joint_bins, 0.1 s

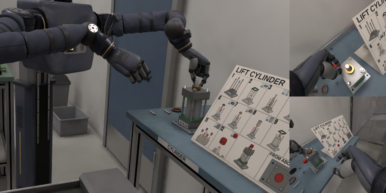R joints 76 55 -74 132 48 -59 109, 495 -65 205, 12 70 -70, 99 -17 0, 11, tips 15 28 124, 15 65 125, 6 43 74, -10 40 66, -21 39 59. L joints 103 41 -101 108 60 -89 117, 583 188 168, 14 -15 -98, -71 -71 0, 0, tips 16 -37 124, 17 -58 125, 6 -44 69, -9 -40 60, -21 -40 54. Torso joints 677. Base. Camera 1056 -956 427, -51 82 -26, 83 54 9

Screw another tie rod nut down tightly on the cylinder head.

128 128 128 128 129 128 128 31 128 128 128 128 128 128 128 128 128 128 128 128 128 128 128 128 140 128 127 136 158 84 0 128 128 128 128 128 128 128 128 128 128 128 127 128 128 127 127 128 128 128
